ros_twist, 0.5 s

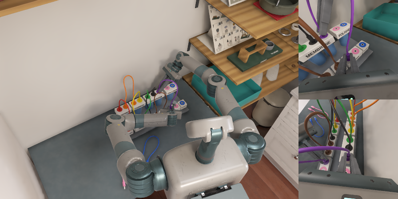R 776 -101 147, -15 58 -80, 97 24 0, 13. L 662 -143 71, 71 -32 -63, -41 -91 0, 13. Base. Camera -345 375 1559, 59 -21 -78, -30 -95 3

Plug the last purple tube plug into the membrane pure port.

right_twist: {linear: {x: 0.002, y: -0.001, z: 0.010}, angular: {x: 0.01, y: -0.01, z: 0.00}}
right_gripper: {position: 0.000}
left_twist: {linear: {x: -0.001, y: -0.001, z: 0.008}, angular: {x: 0.00, y: 0.00, z: 0.00}}
left_gripper: {position: 0.000}
cmd_vel: {linear: {x: 0.000, y: 0.000}, angular: {z: 0.000}}
